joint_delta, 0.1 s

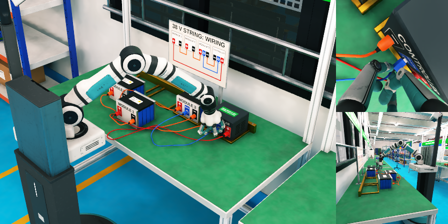R joints 32 47 81 15 38 48, 669 -329 48, 29 0 -96, 1 -100 0, 10, tips 0 -7 143, -20 6 93, 10 16 145, -8 11 143, -26 -8 108. Torso joints 632. Base. Camera -841 -1497 1394, 60 59 -54, 71 -71 1

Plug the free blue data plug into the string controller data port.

R500501499500500501490t500513492i500500500m496493496r503494497l500500500 B500500500
